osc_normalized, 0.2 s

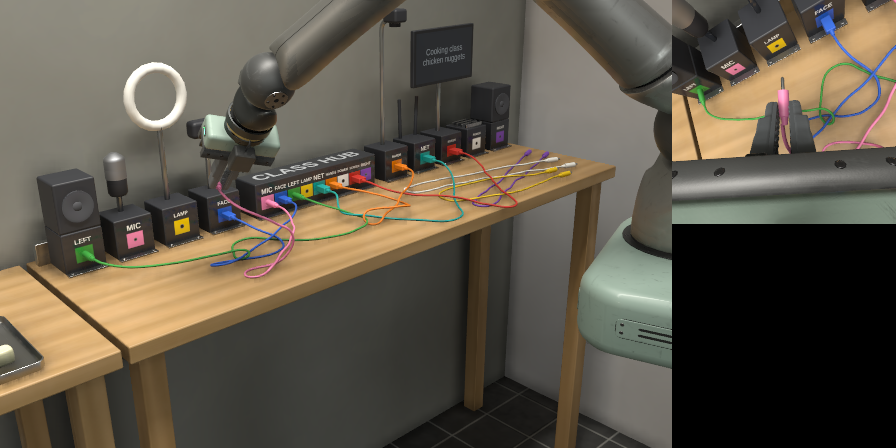R 695 215 148, 61 -17 -77, -56 -79 -26, 9. Camera -73 1084 497, 50 -79 -35, -85 -53 -3

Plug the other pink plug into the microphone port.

[0.198, 0.189, -0.066, 0.029, -0.029, 0.161, 1.00]
